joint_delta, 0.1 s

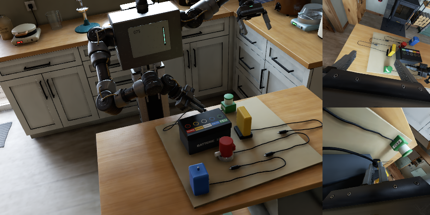R joints 58 8 -57 100 -66 -36 -72, 526 117 107, 31 69 -66, -72 62 31, 13. L joints 20 109 21 139 -69 3 -33, 425 446 389, 77 -2 -64, -2 -100 1, 110. Torso joints 734. Base. Camera 1554 -281 939, -79 16 -59, 28 95 -12

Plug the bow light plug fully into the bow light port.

R527477523481443516718487 L501498499501499499500500 T501
